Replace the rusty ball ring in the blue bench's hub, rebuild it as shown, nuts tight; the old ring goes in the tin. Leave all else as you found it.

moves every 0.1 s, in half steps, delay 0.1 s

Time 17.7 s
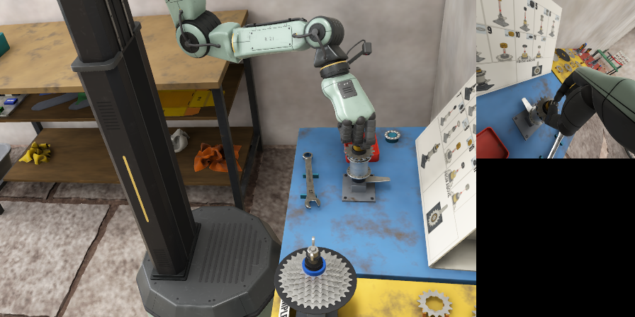C539 R542680475501600496528496404004t527538629i524570631m508553576r487551568e455633547

R503502501499480498500
R503502501500486500500
hold
hold
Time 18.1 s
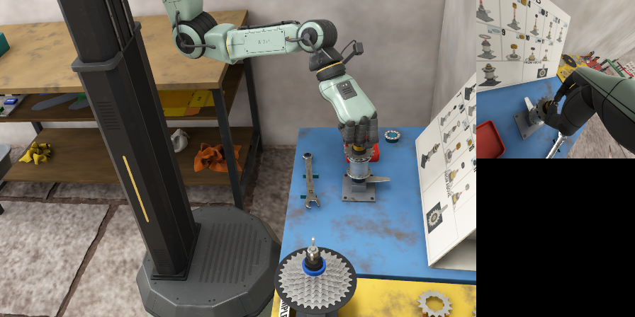C539 R543680475502600496539496408005t528538630i524570631m508554575r487551567e453633547

R503504501500500500500t498519490i504482489
R503504501500504500500t498507497i501493497
R501504502500510500500t500499500i500500501
R501504502500516500500i500501500
R501504502501528502500t501499500i500501500
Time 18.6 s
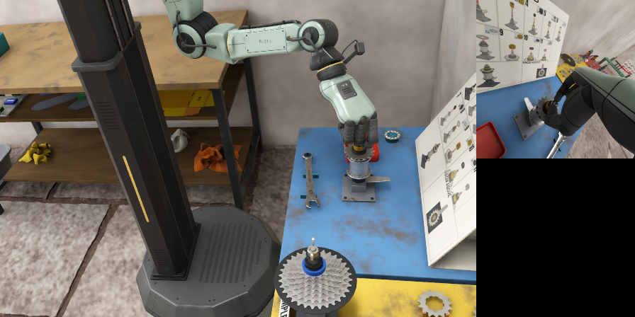C539 R543680475502600496533496406006t528537630i524570632m508554575r487551567e454633547

R500504504501538502500t500499500i500501499
R499502503498538501500t500496500i499503499
R501502502498534501500t499493500i499508499m500499504r500499503
R499502503501538502500t497495500i499508499m500498508r500497507
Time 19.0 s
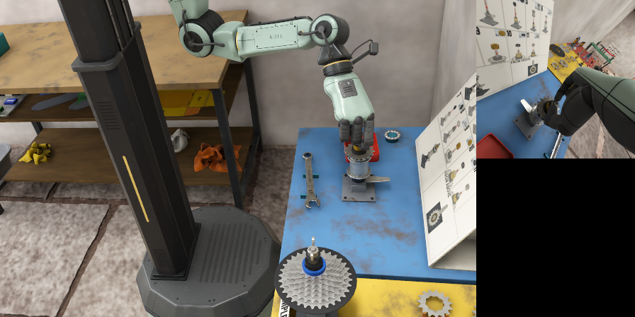C539 R543680475501600496511496401008t528536629i524572631m508554575r487551567e458632546

R499500503500544500500t496500500i500504500m500499510r500497508
R500498500500536500500t496503500m500499509r500498508
R500498500501522502500m500500506r500500506
R500500500501510502500i500499500
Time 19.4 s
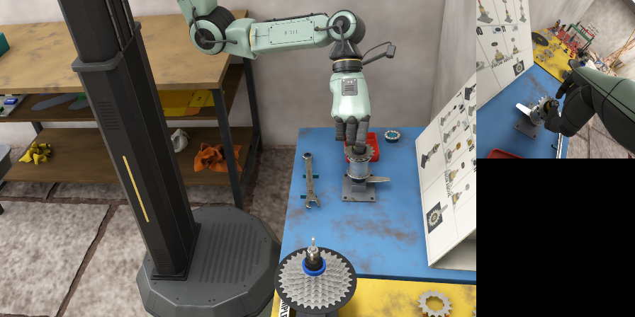C539 R542680475500600496481496402013t523534629i524579631m508552587r487548577e466630544

Rm500500502
hold
hold
hold
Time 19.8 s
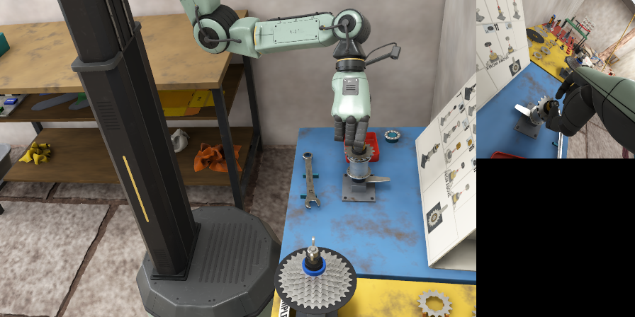C539 R542680475499600496478496403011t523535629i523578631m508552589r487549579e467629543

R500496500
R500476500
R500454500
R500448500
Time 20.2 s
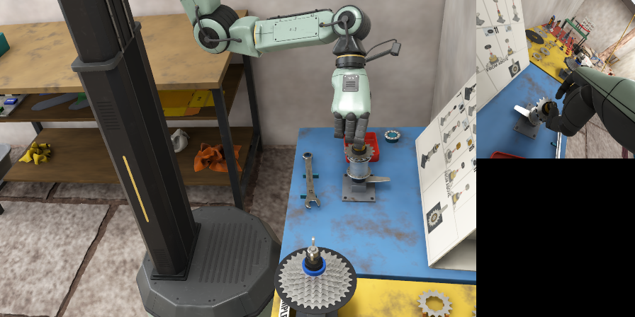C539 R542677475499600496478496403011t523535629i523578631m508552589r487549579e467629543

R500456500
R500472500
R500488500
R500496500
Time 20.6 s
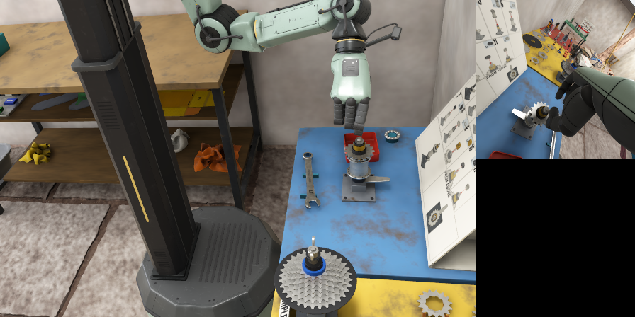C539 R542668475499600496478496402011t523535629i523578631m508552589r487549579e468629543

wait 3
Rt500499501i500501502m500500501
Rt500493508i499511512m499502513
Rt500475519i501529519m498513537
Rt499465519i503540515m499546555
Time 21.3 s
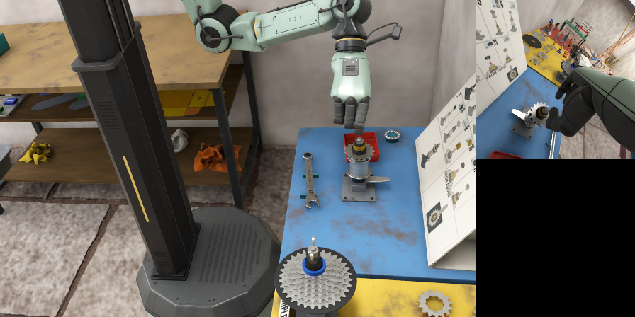C539 R542668475499600496478496402019t523531634i523585639m508552597r487549579e468629543

Rt498464510i507533506m501562546
Rt497476501i507517500m502554522
Rt498487498i505506499m502534504
Rm501516499
